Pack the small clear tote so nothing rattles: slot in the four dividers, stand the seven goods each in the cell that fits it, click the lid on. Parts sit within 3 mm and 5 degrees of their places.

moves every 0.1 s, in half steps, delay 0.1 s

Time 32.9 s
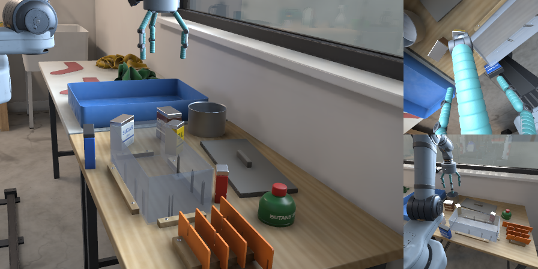C520 R472558581500600500539500408128e426468546

hold
R500506500
R500518500e500518500
R500534500e500536500
R500546500e500544500
R500550500e501544502
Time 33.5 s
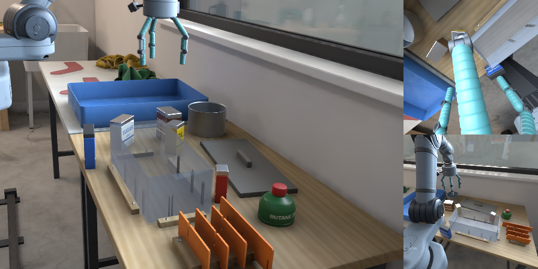C520 R472564581500600500539500408128e427472546

R500548500e501544502
R500542500e500542500
R500540500e500542500
R500532500e499540498
R500518500e498528497
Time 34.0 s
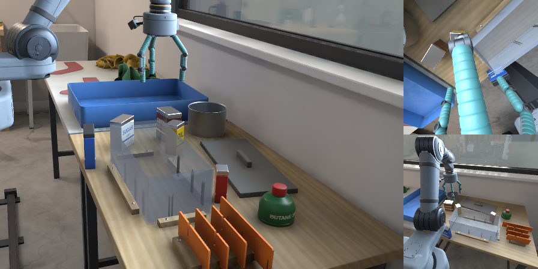C520 R472576581500600500539500408128e427484547

hold
hold
hold
hold
R507506477500508500460
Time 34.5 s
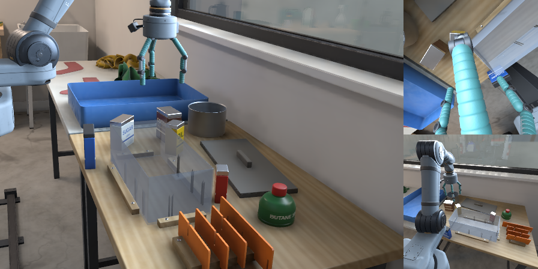C520 R472578581500600500539500408128e426487546

R512510450500516500460
R519516418500526500460
R523522397500532500460
R525524386500536500460
R527524382500538500460
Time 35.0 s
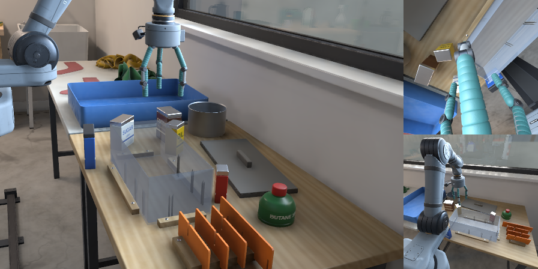C520 R477583558501600500515500401095e428484534

R527526379500540500460
R527526379498538501460
R527524379498538501460
R527524382500538500466
R527526382500538500500
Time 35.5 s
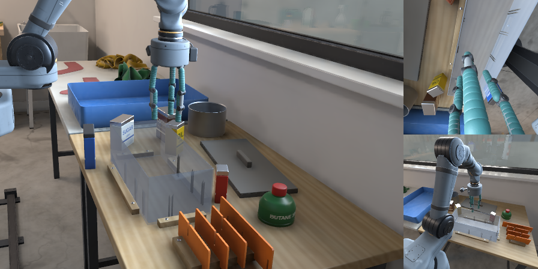C520 R484590525500600501478501402050e434485518

R528526381498540501500
R528526381497540500500
R527526379499538498500
R527524379499538498500
R527524379499538498500
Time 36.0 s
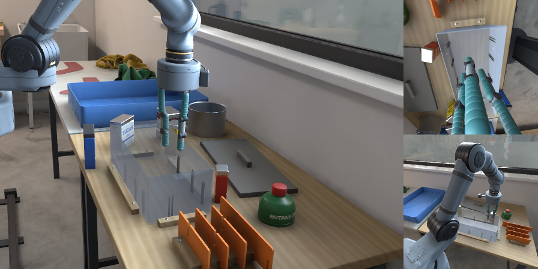C520 R491596495499600501447500415034e441489504

R529526382499538498500
R529526382499538498500
R528528381499538498500
R527532382499538498500
R525536386497536500500
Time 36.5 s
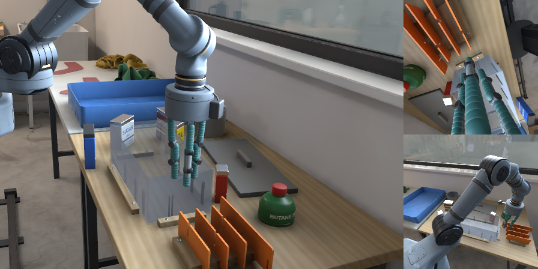C520 R499604459499600501418500443034e452501479

R525536399499532498500
R520536425499524498500
R512532454499516498500
R505518481
R503506498
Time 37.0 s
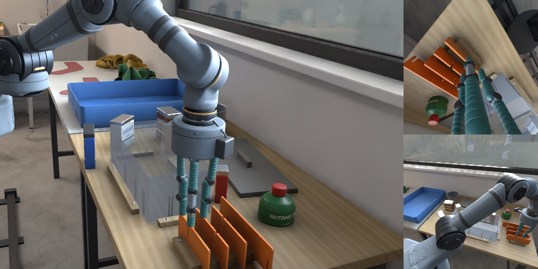C520 R502613441499600501408499460034e457512467

R501500502
hold
R500502500
R501514502
R501528502
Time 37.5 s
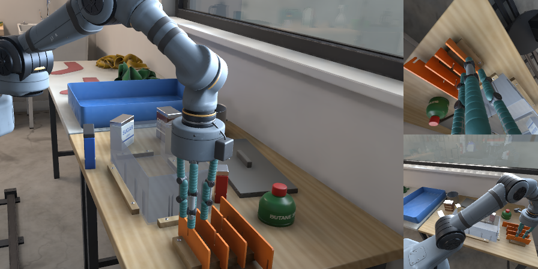C520 R502613441500600500408500460034e457513467

R502536499
R502540499
R502538499499502498500
R500534500
R500520500
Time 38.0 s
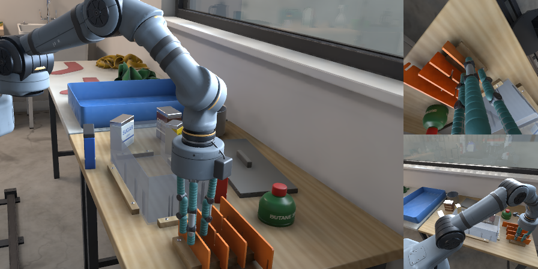C520 R503623441500600500408500461034e459518466

hold
hold
hold
R500500500500500500466
hold
hold
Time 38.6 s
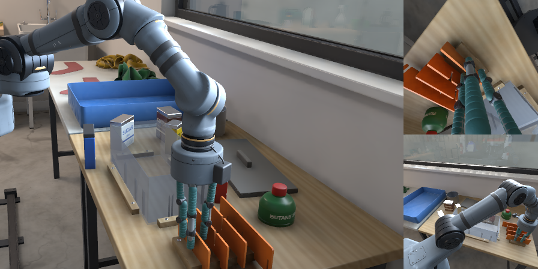C520 R503625441500600500408500461030e460519466

hold
hold
hold
hold
hold
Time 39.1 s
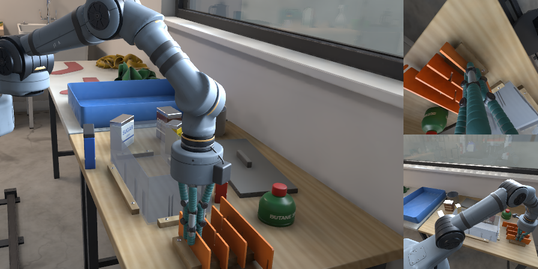C520 R503625441500600500408500460009e460519466

R501496502
R501476502
R501450502500498500500
R499420506500496500500
R494400512500494500500
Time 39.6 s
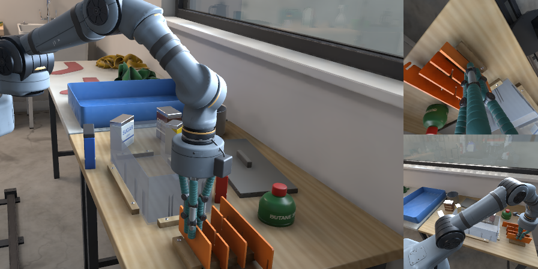C520 R503618442500600500409500459008e457513467

R486394534501484502500
R479400557501472502500
R472420581501460502500
R466440599500450503500
R461462612500442503500
